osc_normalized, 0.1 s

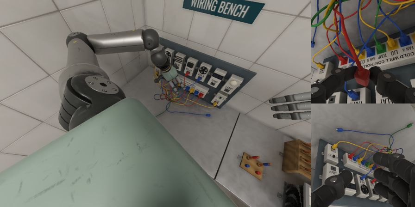R 503 -73 1298, 5 44 -89, -87 46 18, 27, tips 0 -23 145, 23 21 146, 0 21 146, -23 21 146. L 500 340 1092, 48 -15 -86, 36 93 3, 9, tips 0 16 144, 23 -78 145, 0 -12 145, -23 -78 145. Base. Camera 99 55 1573, 35 42 -84, 77 -64 0

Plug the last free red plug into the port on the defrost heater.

[0.000, 0.000, 0.000, 0.000, 0.000, 0.000, 0.58, 0.000, 0.000, 0.000, 0.000, 0.000, 0.000, 0.000, 0.000, 0.000, 0.000, 0.000, 0.000, 0.018, 0.039, -0.001, -0.021, -0.001, 0.043, 1.00, 0.000, 0.000, 0.000, 0.000, 0.000, 0.000, 0.000, 0.000, 0.000, 0.000, 0.000, 0.000, 0.000, 0.000, 0.000]
